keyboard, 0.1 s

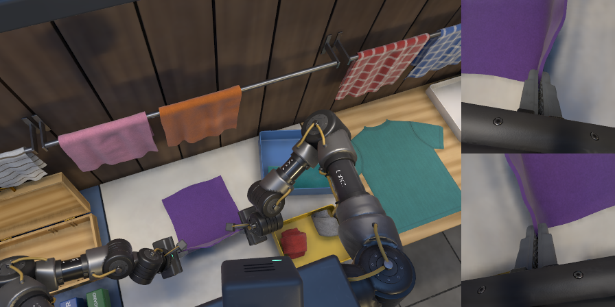R 45 1154 249, -29 95 10, -34 -20 92, 3. L -150 1155 176, 37 87 33, 34 20 -92, 3. Camera 1284, 0 91 42, 100 0 0

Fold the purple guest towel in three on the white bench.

R> a4 f4 w7 k1 q1 l1 x3 L> a2 f5 w5 k2 q1 x2
